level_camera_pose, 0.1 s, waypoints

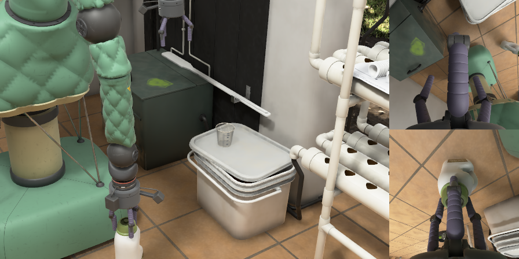R -173 974 1183, 0 100 0, -45 0 89, 53. L -64 622 1727, 3 100 -1, 50 -3 -86, 102. Camera 1187, 1 49 87, 100 -2 0
R457743546500600500455500589053 L484656682503600499550497414102

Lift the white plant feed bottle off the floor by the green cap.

R457734546500600500487500599044 L486660683505600498548496413102
